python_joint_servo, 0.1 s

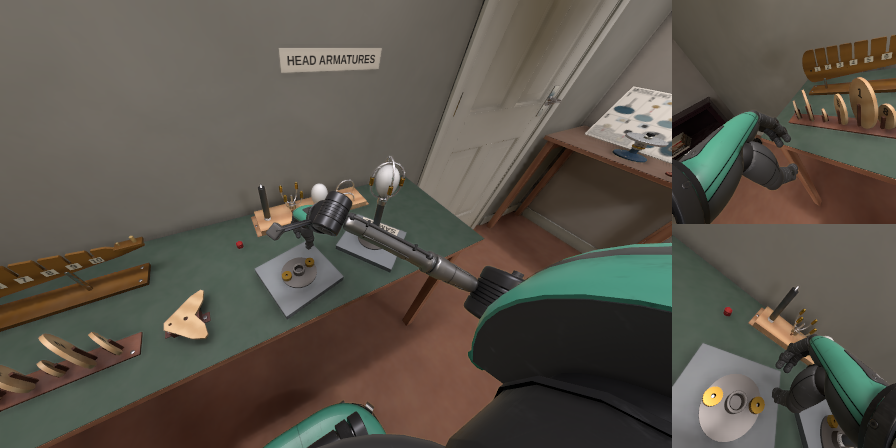R joints 29 40 -34 118 18 -77 45, 513 -167 99, 10 0 -100, 100 0 10, 28, tips 12 23 124, 25 66 125, 7 68 126, -10 42 57, -22 41 52. L joints 95 138 -119 123 -162 17 -95, 280 577 102, 40 -3 -92, -67 -69 -27, 35, tips 15 -22 124, 24 -72 125, 6 -72 126, -10 -40 66, -22 -39 60. Torso joints 250. Base. Head -27 38. Camera 127 -39 547, 62 -36 -69, -45 -89 5
right.servo_j([0.500, 0.698, -0.599, 2.061, 0.309, -1.348, 0.783])
right.gripper.move(0.028)
right.move_thumb(0.012, 0.023, 0.124)
right.move_index(0.025, 0.066, 0.125)
right.move_middle(0.007, 0.068, 0.126)
right.move_ring(-0.010, 0.042, 0.057)
right.move_little(-0.022, 0.041, 0.052)
left.servo_j([1.656, 2.406, -2.083, 2.145, -2.820, 0.298, -1.663])
left.gripper.move(0.035)
left.move_thumb(0.015, -0.022, 0.124)
left.move_index(0.024, -0.072, 0.125)
left.move_middle(0.006, -0.072, 0.126)
left.move_ring(-0.010, -0.040, 0.066)
left.move_little(-0.022, -0.039, 0.060)
torso.move(0.250)
base.move(0.000, 0.000, 0.000)
head.move(-0.473, 0.664)

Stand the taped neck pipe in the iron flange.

right.servo_j([0.641, 0.667, -0.614, 1.943, 0.404, -1.267, 0.647])
right.gripper.move(0.038)
right.move_thumb(0.014, 0.020, 0.124)
right.move_index(0.024, 0.072, 0.125)
right.move_middle(0.006, 0.073, 0.126)
right.move_ring(-0.010, 0.040, 0.063)
right.move_little(-0.022, 0.039, 0.057)
left.servo_j([1.657, 2.406, -2.084, 2.144, -2.820, 0.298, -1.663])
left.move_little(-0.021, -0.039, 0.059)
